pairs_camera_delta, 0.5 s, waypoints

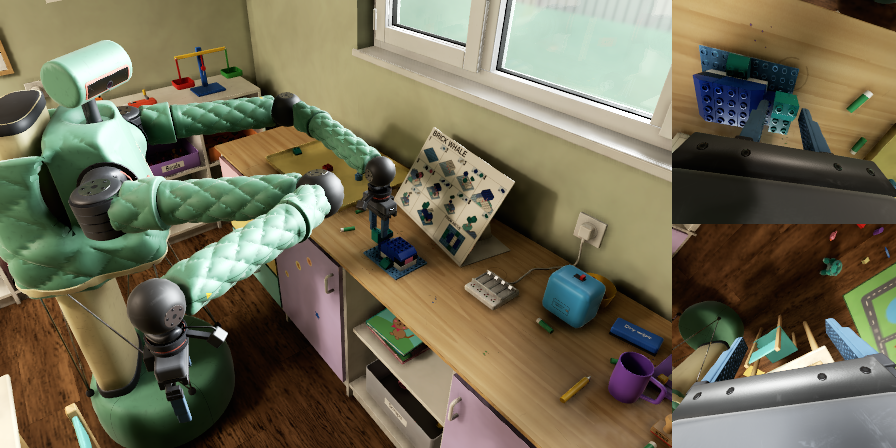R -277 299 894, 3 81 58, 24 56 -79, 110. L 134 18 1531, 3 81 58, -56 -47 68, 43. Camera 1712, -3 -81 -58

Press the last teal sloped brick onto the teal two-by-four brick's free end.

R: position x=+0 y=+0 z=+0 | L: position x=-18 y=-50 z=+14 rotation rx=-0.1 ry=-4.2 rz=-3.0
